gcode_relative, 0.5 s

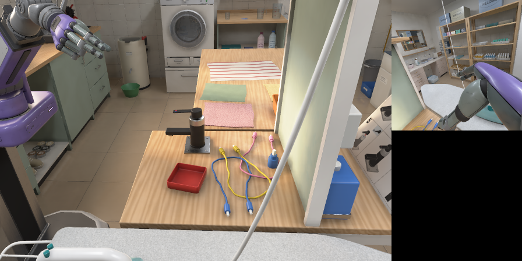R 585 -301 482, 79 5 -62, 21 -96 20, 93, tips 15 -10 122, 24 103 119, 6 105 123, -10 32 81, -21 35 78. Base. Camera 847 -997 670, -6 86 -51, 100 5 -3

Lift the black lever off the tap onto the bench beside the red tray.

G91 G1 X10.9 Y18.5 Z-17.6 A0.2 B1.5 C1.6 S77.9
M100 (thumb) 0.2 12.5 0.0
M100 (index) -0.1 -10.1 3.0
M100 (middle) 0.6 -12.2 0.0
M100 (ring) 0.7 -1.1 -3.5
M100 (little) 1.3 -1.1 -2.5
